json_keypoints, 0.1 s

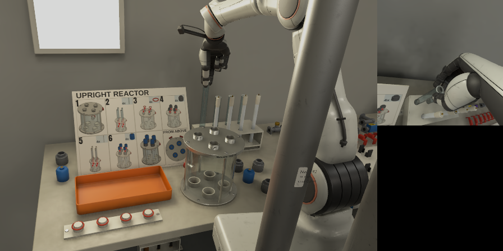R 745 109 292, 0 0 -100, 95 -30 0, 13, tips 21 50 176, 33 84 178, 8 85 178, -15 61 80, -31 59 73. Base. Camera -405 374 642, 89 -16 -42, -15 -99 7
{"arm": {"points": [745.3, 109.3, 411.8, 729.2, 113.7, 291.8, 760.9, 103.8, 291.8], "thumb": [21.4, 49.6, 176.2], "index": [33.4, 83.6, 177.9], "middle": [7.8, 84.8, 178.0], "ring": [-14.7, 60.9, 79.7], "little": [-31.4, 59.5, 72.5]}, "base": [0.0, 0.0, 0.000]}

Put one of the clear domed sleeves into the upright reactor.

{"arm": {"points": [744.9, 107.7, 421.8, 735.0, 109.0, 301.7, 755.3, 107.0, 301.8], "thumb": [24.3, 77.7, 165.8], "index": [30.6, 69.2, 172.9], "middle": [7.6, 70.3, 171.8], "ring": [-15.1, 61.5, 79.3], "little": [-30.7, 59.4, 72.5]}}
